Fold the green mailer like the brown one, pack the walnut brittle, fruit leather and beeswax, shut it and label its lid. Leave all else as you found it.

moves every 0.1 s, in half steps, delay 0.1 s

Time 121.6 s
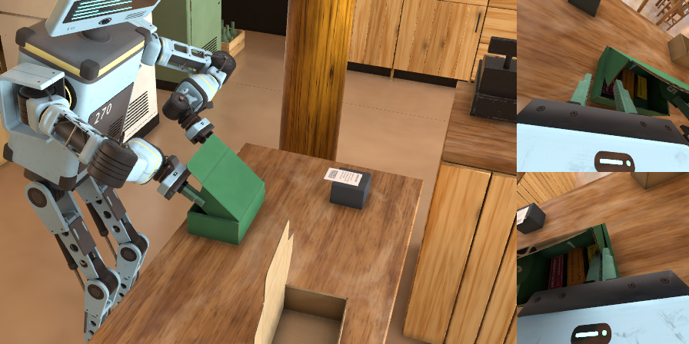C532 R469760616581551470462507408002e418696565 L480754680571561463472476407047e472716768

L507490534479508531503e464450596
L506492525479506531500
L503490516479506531500
L500490506479506531500
L496490501479506531500
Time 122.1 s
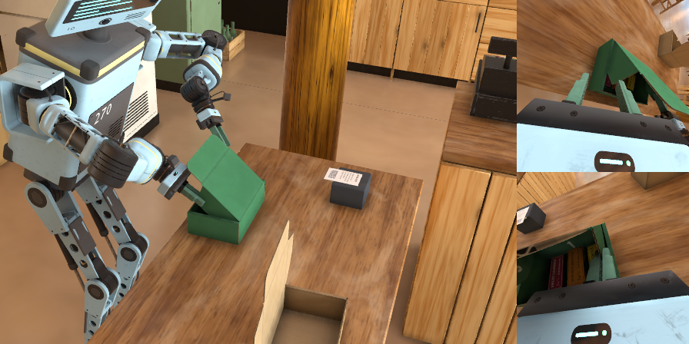C532 R469760616581551470462507408002e418697565 L482751687549569447477451416050e463705791

L493492495478508533500
L494490494478508533500
L494488494479506531500
L494488494479506531500
L491490495479508531500
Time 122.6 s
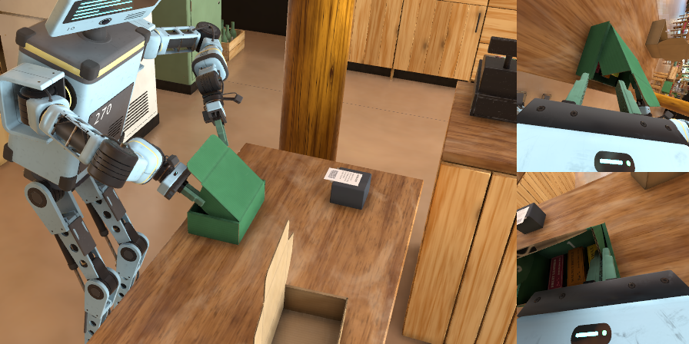C532 R469760616581551470462506408002e418697565 L480749685525568431490431429050e457700799

L493488495479508531500
L493488495478506533500
L494486494478506533500
L494486494479506531500
L493486495479506531500
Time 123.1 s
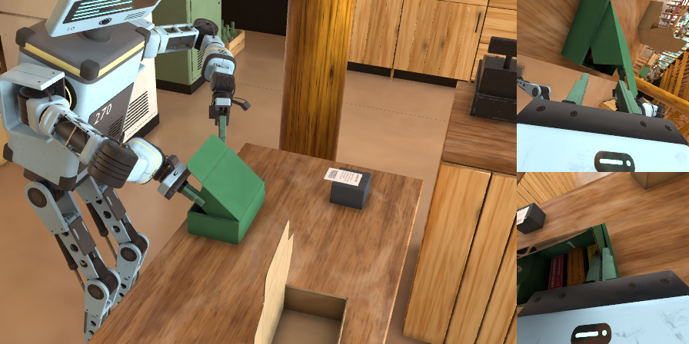C532 R469760616581551470462506408002e418697565 L478745684502556417508418444050e455697802

L493486495479508531500
L493484495478508533500
L493482495476508532500
L495482496477506530500
L495482496479506531500
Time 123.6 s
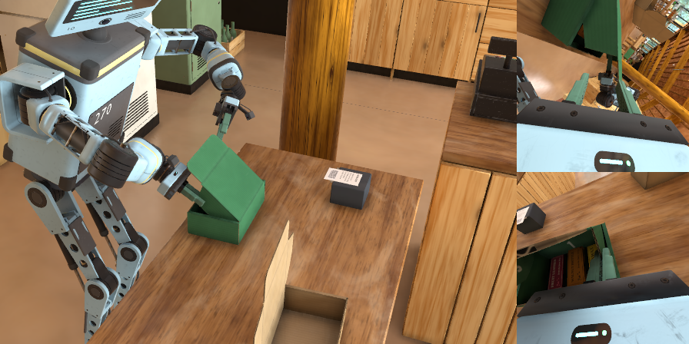C532 R469760616581551470462506408002e418697565 L477741683483536408530413460050e454703802

L495484496479508531500e493544489
L495484496478508533500e489556488
L496484499478506533500e488556487
L497484497479506531500e486556485
L499482497479506529500e485554482
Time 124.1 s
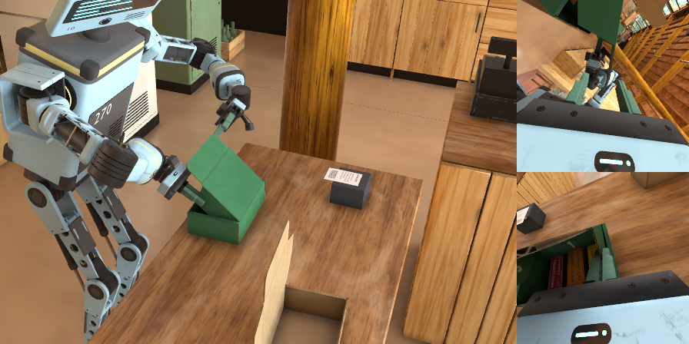C532 R469760616581551470462506408002e418697565 L476737682470511405552419474050e452715799

L498490499487504519500e489534488
Le497512497
hold
hold
hold
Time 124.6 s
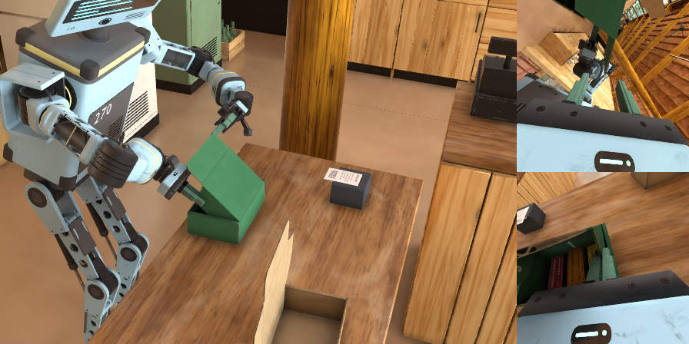C532 R469760616581551470462506408002e418697565 L476735682467500406561423479050e450723796

L500500500
hold
L500498500
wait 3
L490500473e502522484
L481500447e503542467
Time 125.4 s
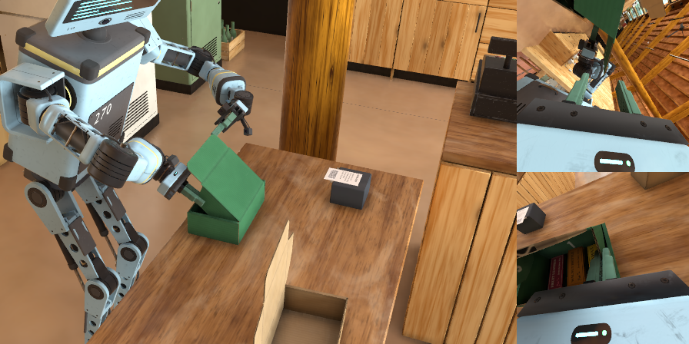C532 R469760616581551470462506408002e418697565 L476734682467500406561423479050e450722797

L474500434e503550456
L479500440e502546458
L487500464e501528473
L496500488
hold
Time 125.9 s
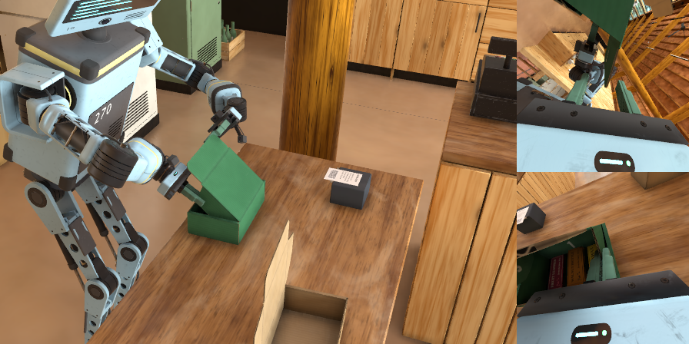C532 R469760616581551470462506408002e418697565 L471735669467500406561423479050e450733787

L500502500500500500460
L500500500500500500460
L500500500500500500460
L500500500500500500467
hold
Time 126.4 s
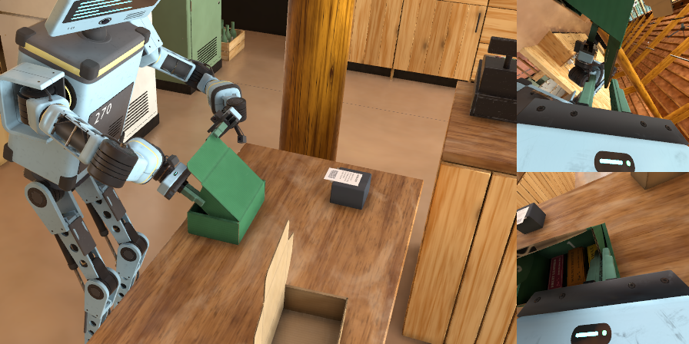C532 R469760616581551470462506408002e418696565 L471734669467500406561423479019e450733787

hold
R500498500500500500519
R496496501
R489492502500500500521
R470482508
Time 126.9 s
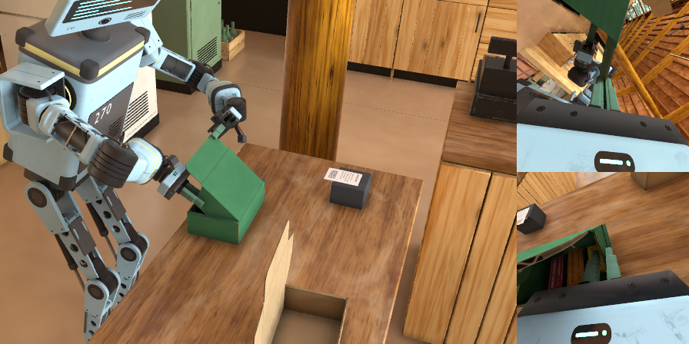C532 R469760616581550470462506408019e418697565 L471734668467500406560423479002e450733787

R453472507499500502500e498490495
R451472470497496509500e468466463
R463480430495492520500e421454424
R486486412501492528500e393452414
R508488418505496534507 L500502500501500498500
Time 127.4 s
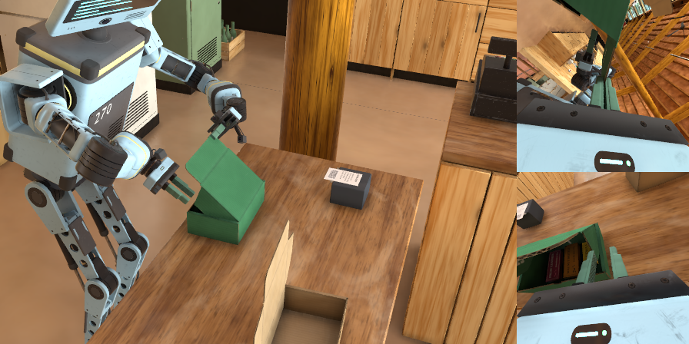C532 R459754610578555471464502407026e410691556 L471734669467500406560423479002e450733787

R526488437509498535500 L496508501496500486500
R537488456513498536515 L492514504491500471500
R543492468513500536500 L492518504489500464500
R548494477513502536517 L493518502488500462500
R550498484512500538500e534464525 L493518502488500462500
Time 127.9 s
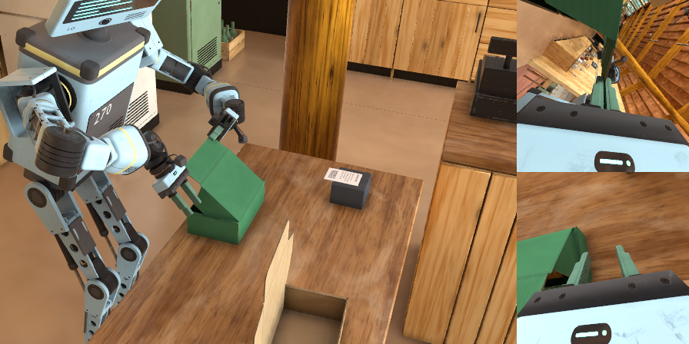C532 R464751595560577479467500406047e395678547 L470736669467500406549415483002e448736787

R552498491513500536516e544468532 L495518502488500462500
R556500503513500536500e559482542 L496518501488500462500
R556506522511500536503 L497518501488500462500
R556514551510500531500 L497520501487500459500
R556516577508500524500 L498518499487500459500
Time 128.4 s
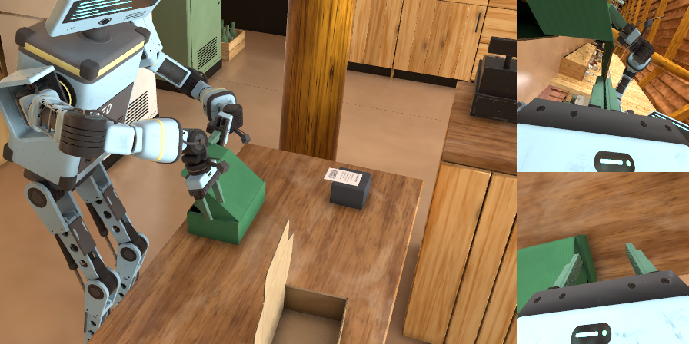C532 R480751594527596490467500406080e408672556 L468742670467499406515401495002e443741786

R553522591508500520500e583524582 L500518500489500460500
R550524594505500517500e575526588 L503518499488500462500
R550522594505500515500e571530595 L503518499488500462500
R547524595505500515500 L503520499486500461500
R541526589504500514500 L505518498487500459500e493514489
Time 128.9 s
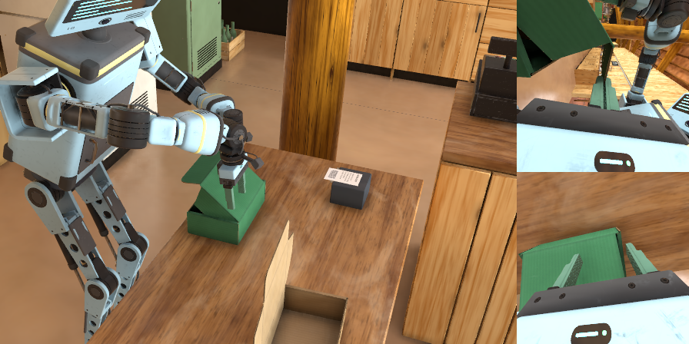C532 R495756617509600497467500406080e429678579 L468747670467500406481402507002e440746783

R532528579504500512500 L508516496489500460500e496510488
R513526549 L508516496488500462500e495512485
R493522521 L508516496486500461500e493514485
R489514502500502500500 L508516496486500461500
L510514495488500462500
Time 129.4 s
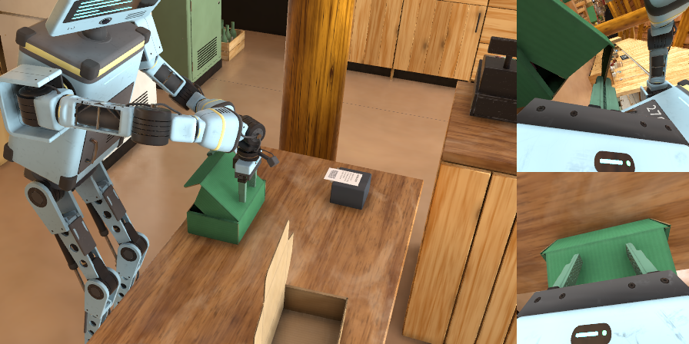C532 R500763633500600500467500406080e437687596 L470751669467500406449416518002e438750779

R498506499 L512514496488500462500
L515512495486500461500
L515512495487500459500
L513508494489500464518
L503504497495500485500
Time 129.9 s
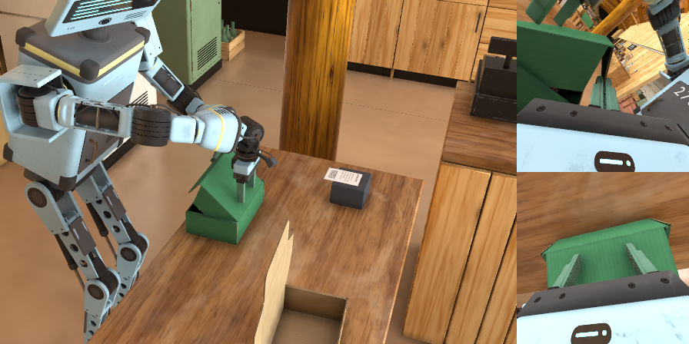C532 R500763634500600500466500406080e437687596 L473755668467500406424441527002e437753774

L496498501502498507535
L492498504507498517500
L495500507508498520515
L503502527507500517500
L511500546506498513492e499480538
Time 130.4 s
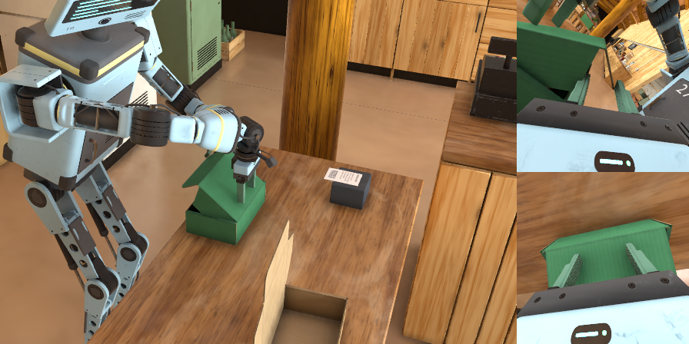C532 R500763633500600500466500406080e437687595 L472755668467500406425439527047e436754775

L509492546509490505494
L500484532513482498490
L491478514517476493500
L490474505518472491485
L489472500518472491500
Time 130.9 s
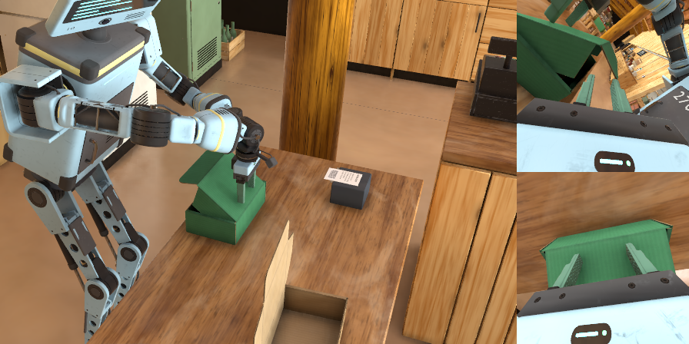C532 R500763634500600500466500406080e437687595 L473752677478509403425435511030e433747788

L489474500519472490489
L489476500516474491500
L490476503513476492500
L489478500512480491492
L487480493511484493500
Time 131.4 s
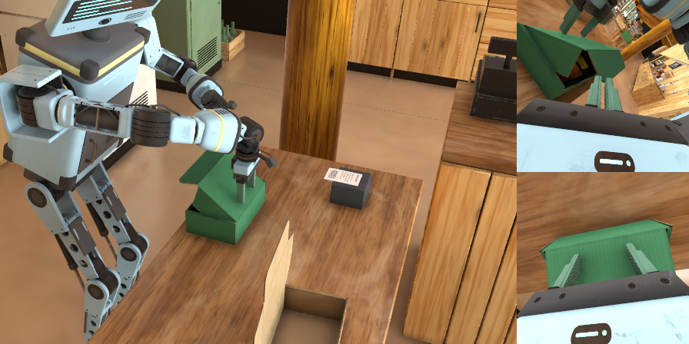C532 R500763634500600500466500406080e437687595 L470745677504525403420443482008e435732801

L488484487510484495500e488528487
L486492468508486496500e479568457
L481502434
L473506408
L469508400
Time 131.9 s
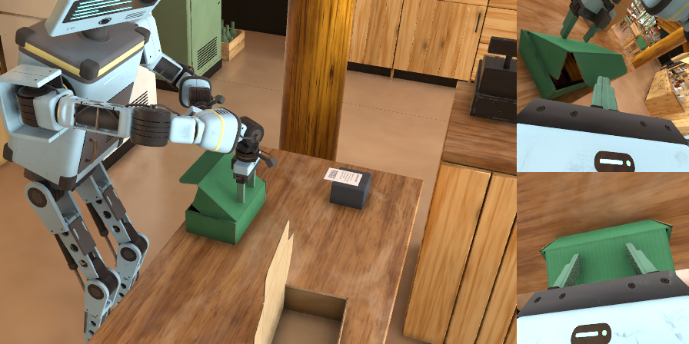C532 R500763634500600500466500406080e437687595 L466742670517531406421448468000e433742793

L476506424
L489504464
hold
hold
L499500502
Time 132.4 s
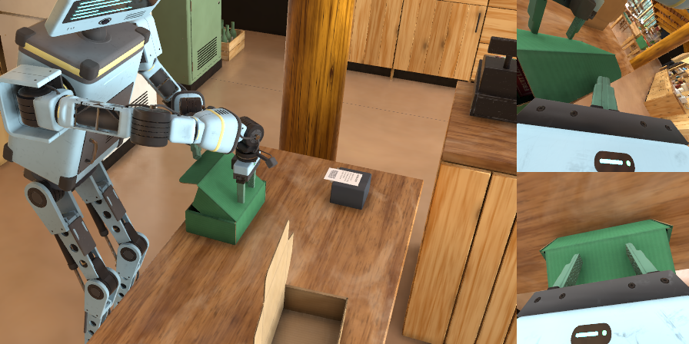C532 R500763634500600500466500406080e437687595 L461743654517531407421448468000e433755775

hold
R496504499500502500500 L502508501501502496500
R494508500500506500500 L507520505501506490500
R494508500497506501500 L511528506503510486500
R494508500497504501500 L513532507503510484500
L512530502503510480500
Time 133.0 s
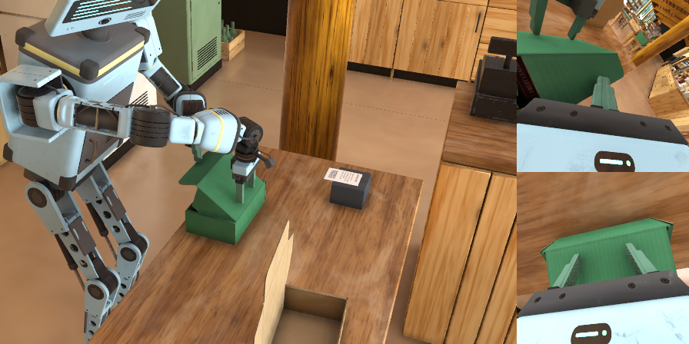C532 R500764634500600500463500407080e437687595 L462747655515531406417453471000e434753778

L514528496503512473500
L515522495504510476500
L510512497503504486500
hold
hold
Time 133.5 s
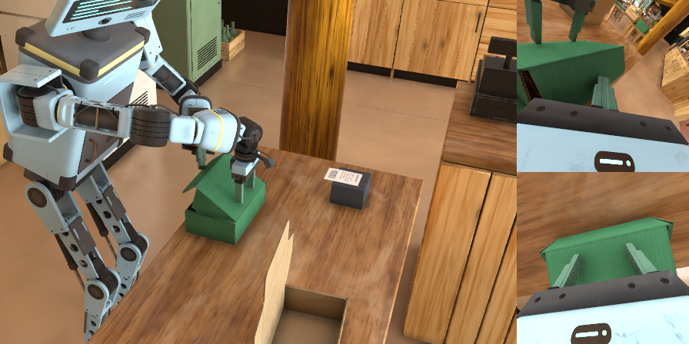C532 R499764634501600500463500407080e437687595 L464753654513531406407470477000e439749780

hold
R496506499 L507508498503502492500
R494506498499502502500 L511514498503506484500
L511518498502506482500
L511520498502506482500
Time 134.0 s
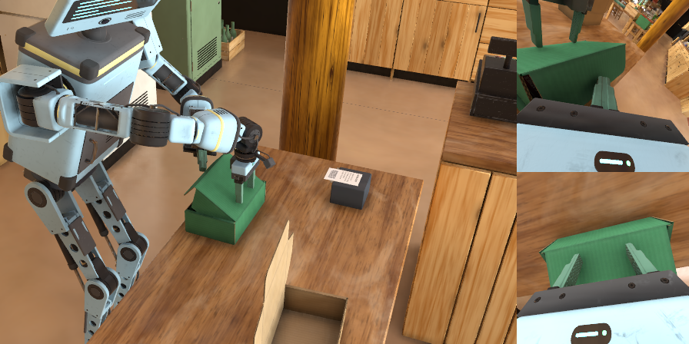C532 R499764634500600500462500408080e437687595 L465755654513531406405477480000e440748780

L516524497504508476500
L522526497505508472500
L527526497504506478500
R499506497 L527522497
L520514498
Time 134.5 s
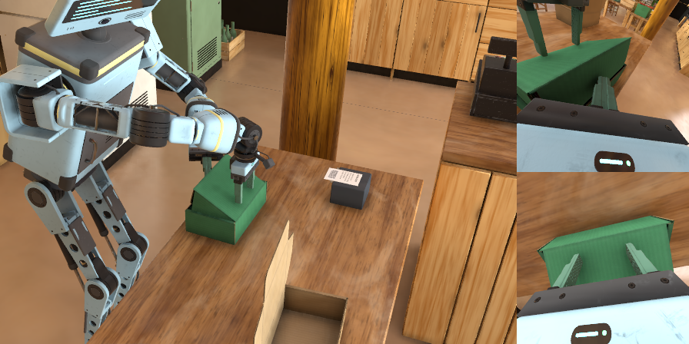C532 R499764634500600500462500408080e437687595 L470761653512531406401496486000e445744780

hold
hold
hold
R497504501 L504514501
R497504503 L503528503
R497506503 L499526504
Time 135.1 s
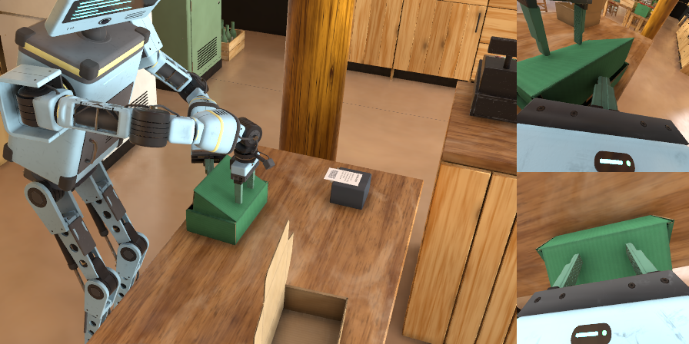C532 R499764634500600500461500408080e437687595 L471763653512530406401497486000e446743780

R496506501 L492514504
R496508501 L490502503
R496510501 L490496503
L491496501
hold
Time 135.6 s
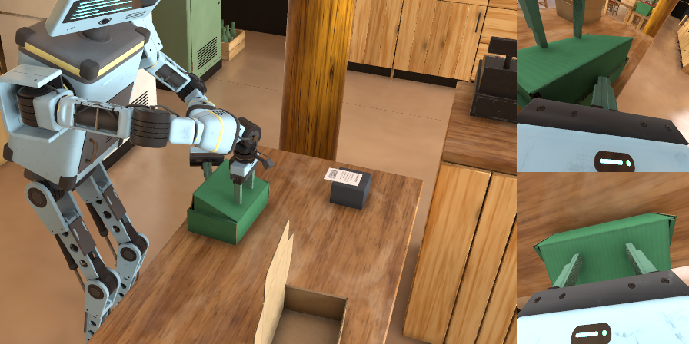C532 R498765634500600500461500408080e437687595 L469765654513531406401497486000e444744781

hold
hold
R490514503499500502500 L502472537
R485520505499502502500 L508448575501500498500
R480520508 L521442590505498493500
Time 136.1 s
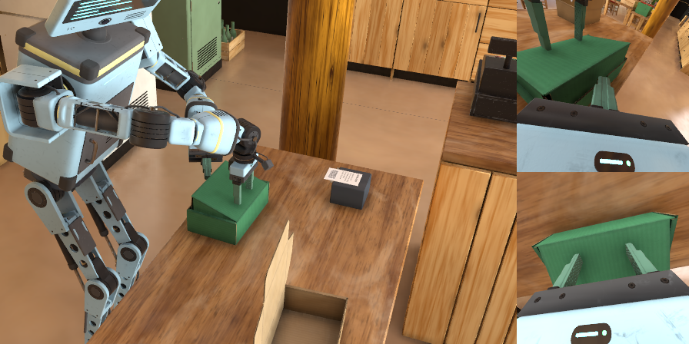C532 R498765635500600500461500408080e437687594 L469764657513531406401496486000e443743784

R480516508 L534452578510496489510
R485516505 L552472550517496481507
R489516502 L567492526523494476509
R493518502 L574502513526492473500
R496514501500502500500 L574504511526492473500
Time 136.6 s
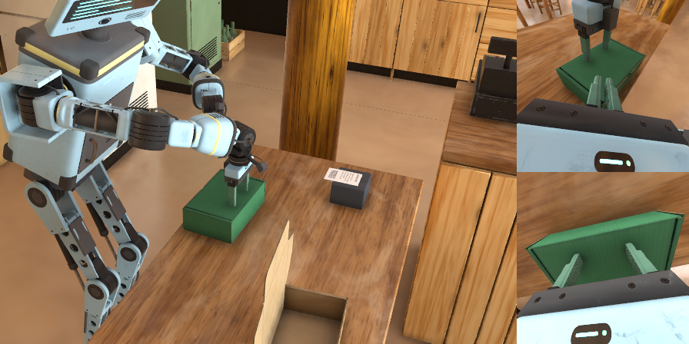C532 R494768636500600500461500408080e436688593 L479754674521540411402512483008e446727797

R497514501 L574504511524494473500
L575504509525494471505
L573504509525492471500
L574502511526492473503
L573502511526492473500
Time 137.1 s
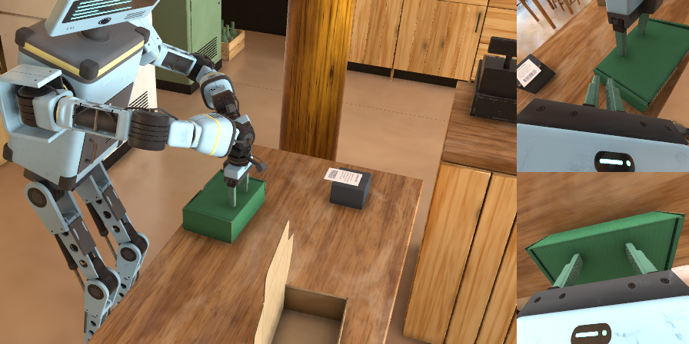C532 R494769636501600499460500408080e436688593 L501755677540552425412544483016e452727791

L574502511525492471500
L574502511524492473500
L574502511526492473505
L573500511527492471500
L573500511525492471503
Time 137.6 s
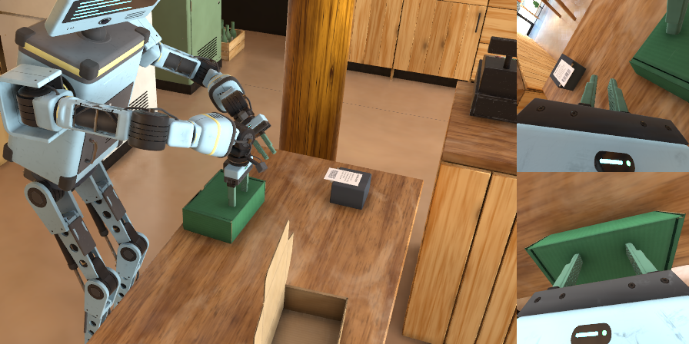C532 R494769636501600499460500408080e436688593 L521755680559556442427568491021e457728784

L574500511524492473500
L573500511524494473503
L573498511526494473500
L572498512526492473503
L572498512524492473500
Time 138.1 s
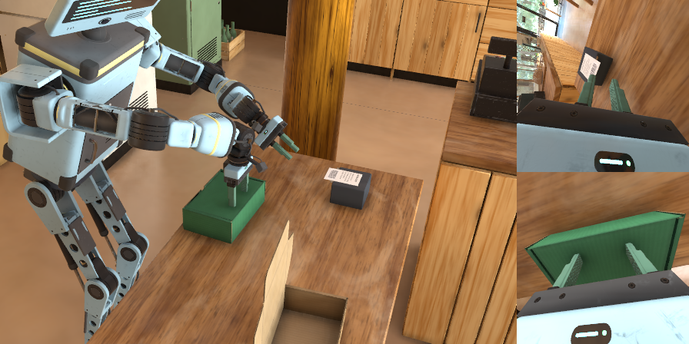C532 R494769636501600499460500408080e436688593 L540755683576550458447585505030e462729775

L566498511522492474500
L540498506514496484500
L515500501506498494500
L502500501
hold
